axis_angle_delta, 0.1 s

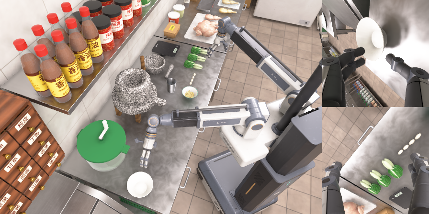R 663 -13 231, 0 0 -100, 0 100 0, 126, tips 0 -75 146, 12 74 147, -12 74 147. L 105 770 124, -55 44 -71, 56 -44 -71, 39, tips 0 29 145, 12 -28 146, -12 -28 146. Camera -446 923 1349, 57 -25 -79, -40 -92 1

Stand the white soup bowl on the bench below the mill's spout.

right rotation: 0.79 -0.61 0.06 0.1
left position: -0.3 0.3 -0.9; gripper: 3.8; thumb: 0.0 -0.2 0.0; index: 0.0 0.2 0.0; middle: 0.0 0.2 0.0
